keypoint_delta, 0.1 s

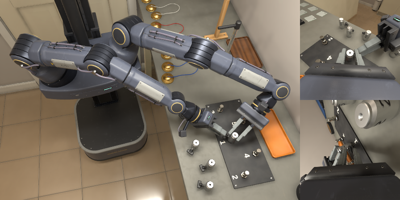R 264 926 371, 80 49 -33, -38 86 35, 20. L 313 903 352, -61 56 -56, -68 0 74, 27. Camera 976, -1 87 49, 100 2 0

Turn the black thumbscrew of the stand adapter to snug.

R498500500501500499500500499 L499503499519502482483502522
